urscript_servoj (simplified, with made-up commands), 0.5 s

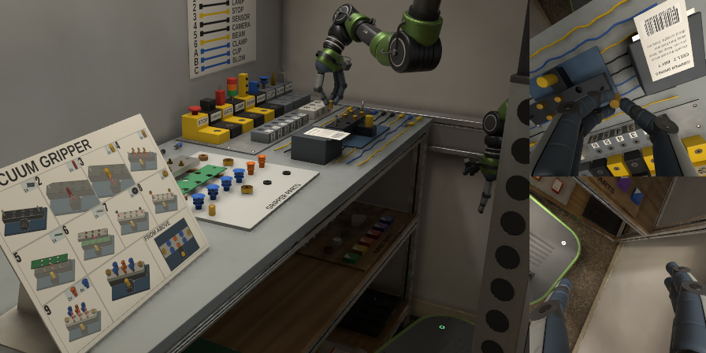R joints 14 -34 74 14 -48 16, 147 -236 720, 44 -24 -87, 64 -60 49, 126, tips 0 -75 146, 12 74 147, -12 74 147. L joints -25 7 95 -38 -106 -89, 482 96 1007, -1 -5 -100, 25 97 -5, 5, tips 0 10 146, 12 -12 147, -12 -10 146. Torso joints 823. Base. Camera -642 1526 1440, 65 -67 -35, -71 -70 1
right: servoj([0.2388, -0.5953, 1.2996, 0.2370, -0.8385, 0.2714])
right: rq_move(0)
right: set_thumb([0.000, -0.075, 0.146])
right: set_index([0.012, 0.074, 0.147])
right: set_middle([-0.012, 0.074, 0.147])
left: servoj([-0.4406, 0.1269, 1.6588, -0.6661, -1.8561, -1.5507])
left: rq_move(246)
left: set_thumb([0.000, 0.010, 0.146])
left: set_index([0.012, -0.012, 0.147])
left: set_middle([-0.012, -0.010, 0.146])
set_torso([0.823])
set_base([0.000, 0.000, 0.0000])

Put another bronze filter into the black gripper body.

right: servoj([0.2276, -0.5958, 1.2998, 0.2396, -0.8364, 0.2804])
left: servoj([-0.5674, 0.3236, 1.2423, -0.6192, -1.7431, -1.3263])
left: rq_move(255)
left: set_thumb([0.000, 0.003, 0.143])
left: set_index([0.012, -0.005, 0.144])
left: set_middle([-0.012, -0.005, 0.144])
